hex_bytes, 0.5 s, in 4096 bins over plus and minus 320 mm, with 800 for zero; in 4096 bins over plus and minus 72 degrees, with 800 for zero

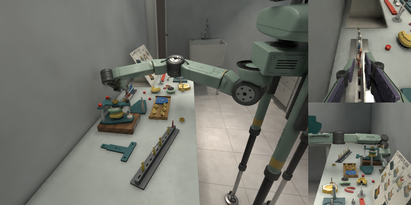R -218 423 987, 17 62 77, 98 0 -21, 20. Base. Camera 503, -3 48 88, 100 5 0

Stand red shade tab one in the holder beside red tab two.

8FE7FD6F787E80279ED55800800800
